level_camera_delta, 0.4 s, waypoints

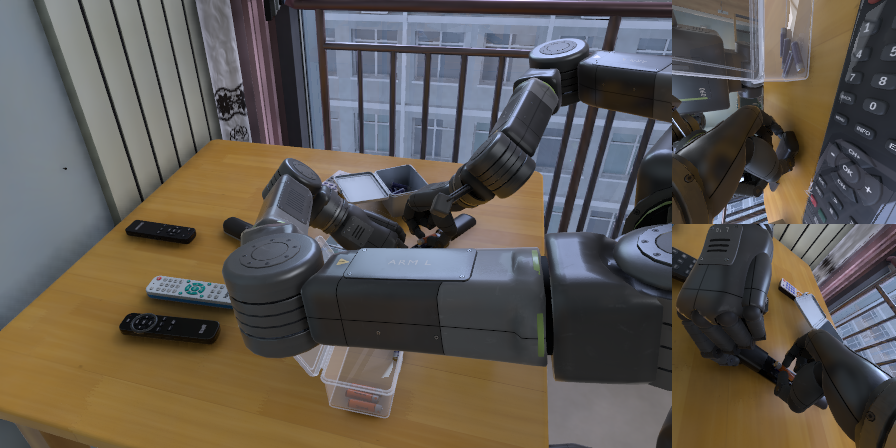R 129 549 713, -1 100 6, -66 -5 75, 0, tips 17 36 106, 19 57 108, 7 44 67, -10 41 60, -21 41 54. L 69 560 666, 49 76 43, -66 0 75, 17, tips 12 -26 123, 15 -70 125, 6 -45 63, -10 -43 56, -22 -41 51. Base. Camera 573, -3 58 82, 100 5 0

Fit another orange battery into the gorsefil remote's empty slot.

R499512500t500502499i500497498m500500500r500500500l500500499 L499506499500500501485t508462483i507539482m500500500r500501500l500500500 B500500500
